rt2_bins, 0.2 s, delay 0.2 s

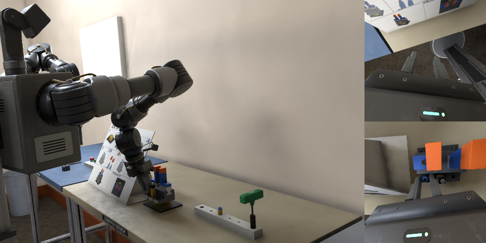R 426 -140 69, 32 -3 -95, -10 -99 -1, 22. L 370 183 227, 0 0 -100, -71 -70 0, 44. Base. Camera -523 -1140 500, 76 64 -14, 64 -77 -7

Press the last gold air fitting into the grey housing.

0 120 112 152 128 128 108 195 128 128 128 128 128 128 154 128 128 128
